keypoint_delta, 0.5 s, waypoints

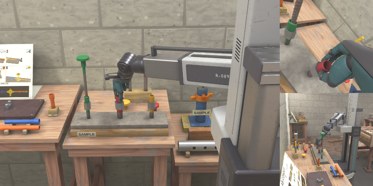R -104 651 1324, 0 100 -1, -32 1 95, 22, tips 15 28 122, 24 65 123, 6 66 122, -8 29 70, -16 30 60. Base. Camera 1566, -1 43 90, 100 2 0

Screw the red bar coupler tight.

R498500500470500499535499505t499498500i501501500m500502500r500501502l500500502 B500500500
